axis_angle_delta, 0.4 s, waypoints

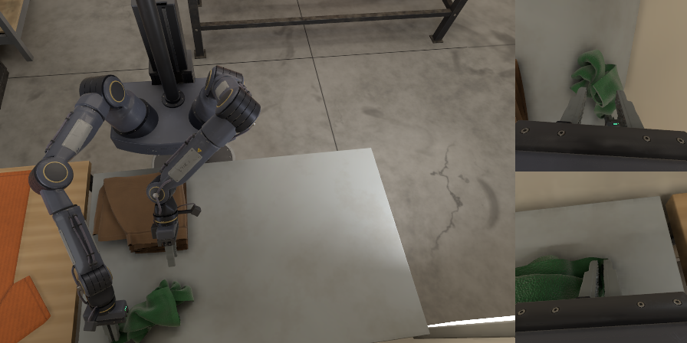R 791 -202 818, 62 0 -79, 0 -100 0, 7. L 602 -1 948, 71 0 -71, 71 0 71, 40. Base. Camera 853 184 1998, -44 9 -89, 12 99 4

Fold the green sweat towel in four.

right position: -0.4 0.3 2.8; rotation: 0.11 0.99 0.02 0.2; gripper: 0.1
left position: 0.0 0.0 0.0
base: 0.0 0.0 0.0
